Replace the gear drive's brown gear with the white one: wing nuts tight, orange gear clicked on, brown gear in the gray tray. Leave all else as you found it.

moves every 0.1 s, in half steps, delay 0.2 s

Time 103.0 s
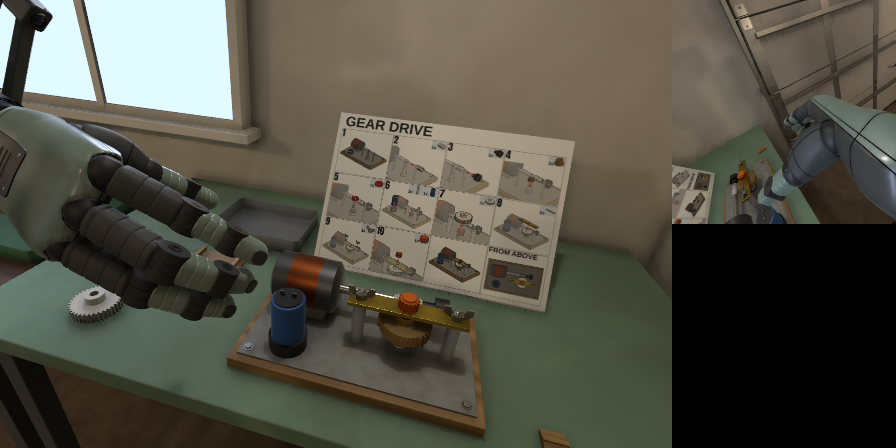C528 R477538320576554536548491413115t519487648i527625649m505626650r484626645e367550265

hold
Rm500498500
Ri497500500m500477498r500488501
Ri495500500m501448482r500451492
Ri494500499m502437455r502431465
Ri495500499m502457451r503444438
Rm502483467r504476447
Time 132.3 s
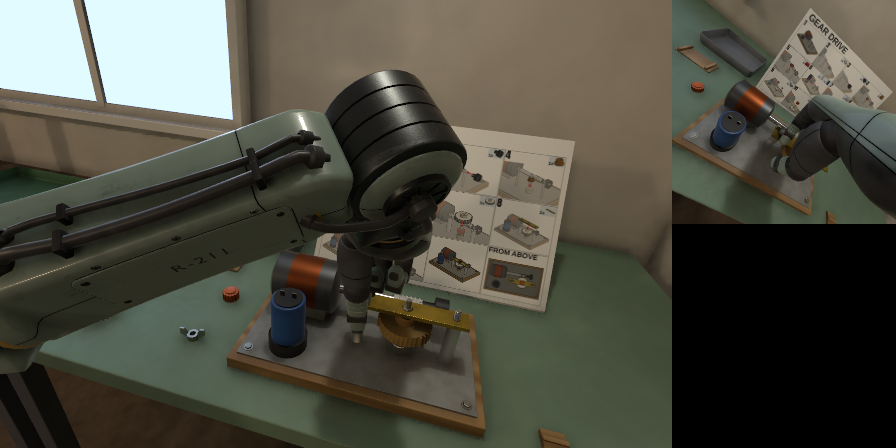C528 R512573337500600500526500596013t519534649i520579650m508553589r487548579e428534286

hold
R515500506
R529502515
R522500534
R503500550
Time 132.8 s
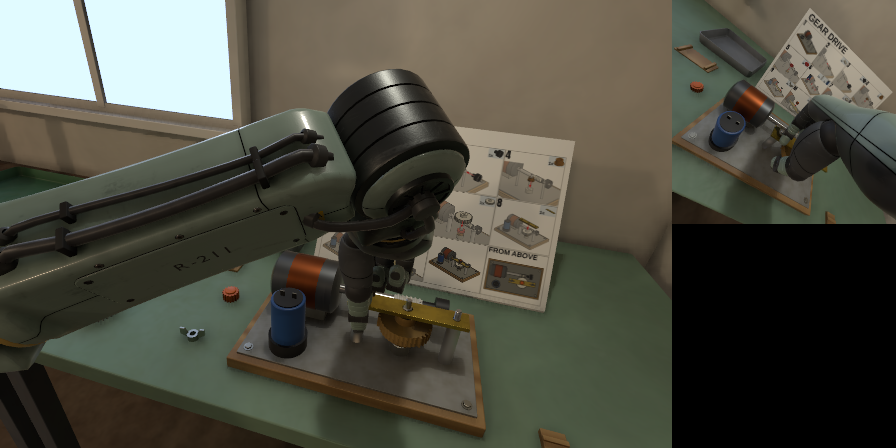C528 R514573338500600500526500597013t519534649i520579650m508553589r487548579e431532287

R473500545
R449500524i499505501
R445500488
R460500458i500501500
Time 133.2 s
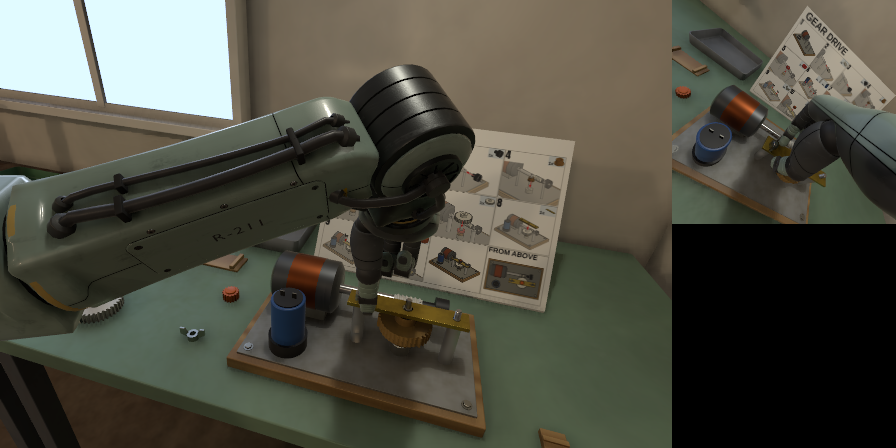C528 R513573346500600500526500596012t519534649i520578650m508553589r487548579e428533290

R499500446i500498499
R534500455i501496499
R550500485i501494498
R553500518
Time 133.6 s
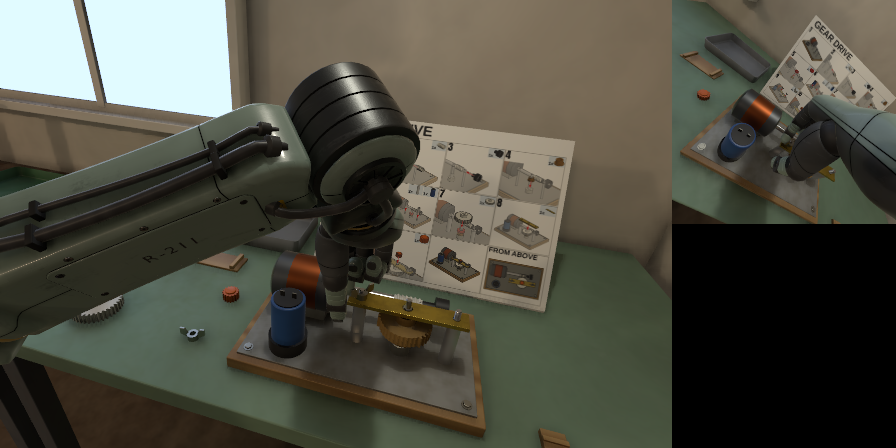C528 R508573338501600500526499597015t519534649i520583651m508553589r487549579e426535285

R531498543i499499500
R499498555i498503501
R464500540
R443500515i499506501
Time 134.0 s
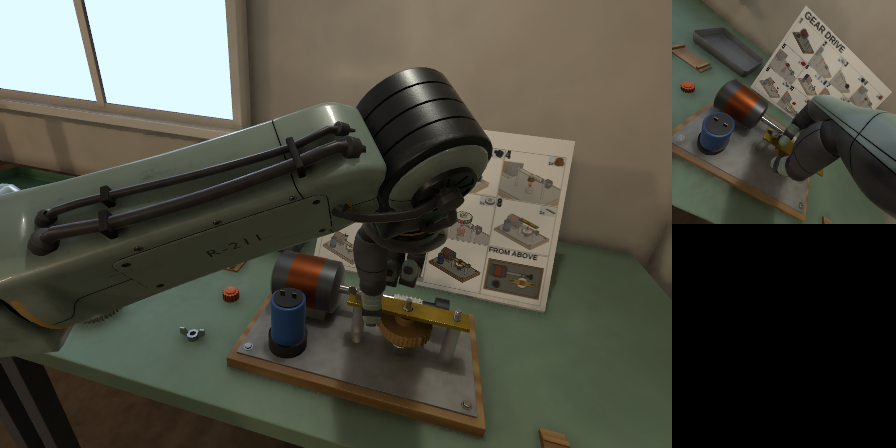C528 R516572342500600500526500597010t519534649i521574649m508553589r487549579e432531289

R447500481
R469500452
R507500447
R541500460i500495500
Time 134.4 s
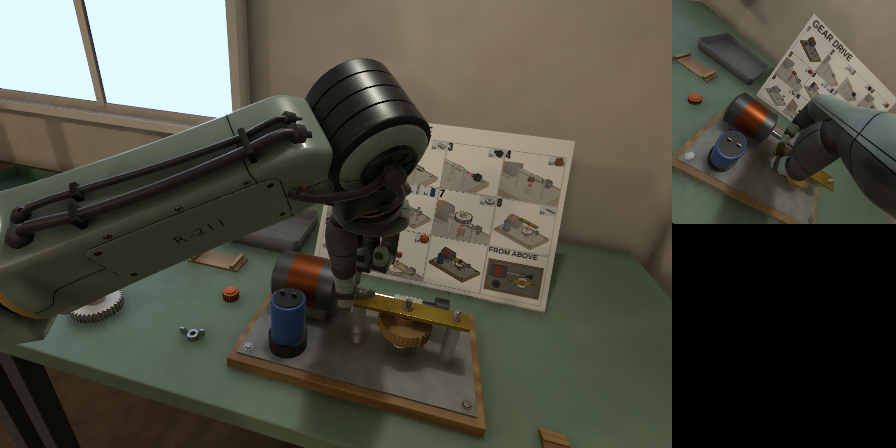C528 R507572341501600500526500596015t519534649i520584650m508553589r487549579e423537287

R556500493
R552498528i499496500
R520498550i499500500
R486500555i499503500
